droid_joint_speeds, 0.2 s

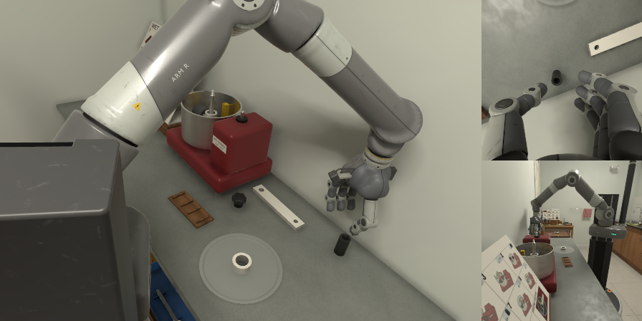R joints 54 44 -36 90 16 66 -120, 196 -591 132, 6 1 -100, 100 1 6, 55, tips 0 -40 176, 30 38 178, 0 38 178, -30 38 178. Torso joints 802. Base. Camera -336 -137 691, 79 -23 -57, -20 -97 12

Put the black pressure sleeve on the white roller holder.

[0.05, 0.21, -0.08, -0.11, 0.19, 0.00, -0.11, 0.64, 0.000, 0.000, 0.000, 0.000, 0.000, 0.000, 0.000, 0.000, 0.000, 0.000, 0.000, 0.000, -0.001, 0.000, 0.000, 0.00]
